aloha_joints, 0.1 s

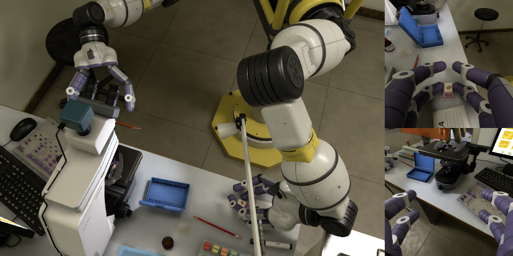R joints 64 -9 -41 62 -106 71 -132, 800 338 142, 0 85 -53, 100 0 0, 158, tips 29 -92 235, 29 92 234, -29 92 234, -29 -92 235. L joints 130 31 112 120 -101 -93 -85, 386 715 44, 65 -50 -57, -61 -79 0, 13, tips 29 20 234, 29 -19 235, -29 -25 235, -29 22 235. Torso joints 486. Camera 618 1141 1274, -9 -51 -86, -98 18 -1
[2.265, 0.537, 1.957, 2.087, -1.763, -1.625, -1.491, 0.07, 0.029, 0.020, 0.234, 0.029, -0.019, 0.235, -0.029, -0.025, 0.235, -0.029, 0.022, 0.235, 1.109, -0.165, -0.716, 1.085, -1.843, 1.237, -2.296, 0.78, 0.029, -0.092, 0.235, 0.029, 0.092, 0.234, -0.029, 0.092, 0.234, -0.029, -0.092, 0.235, 0.486]

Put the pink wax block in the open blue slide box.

[2.261, 0.540, 1.962, 2.083, -1.763, -1.622, -1.487, 0.03, 0.029, 0.015, 0.234, 0.029, -0.014, 0.235, -0.029, -0.022, 0.234, -0.029, 0.019, 0.235, 1.110, -0.166, -0.717, 1.084, -1.843, 1.237, -2.297, 0.79, 0.029, -0.092, 0.235, 0.029, 0.092, 0.235, -0.029, 0.092, 0.235, -0.029, -0.092, 0.235, 0.486]
